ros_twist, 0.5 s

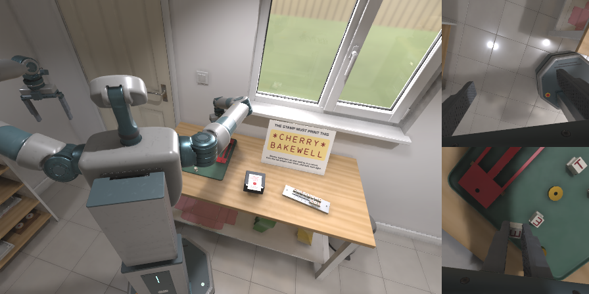R 726 -425 73, 1 -1 -100, -17 98 -1, 19. L 475 441 456, 0 0 -100, 0 -100 0, 128. Base. Camera -543 -174 1112, 72 -16 -67, -18 -98 4

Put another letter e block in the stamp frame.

right_twist: {linear: {x: -0.198, y: -0.073, z: 0.013}, angular: {x: 0.00, y: 0.00, z: -0.69}}
right_gripper: {position: 0.000}
left_twist: {linear: {x: -0.001, y: -0.001, z: 0.001}, angular: {x: 0.00, y: 0.00, z: 0.00}}
left_gripper: {position: 0.128}
cmd_vel: {linear: {x: 0.000, y: 0.000}, angular: {z: 0.000}}
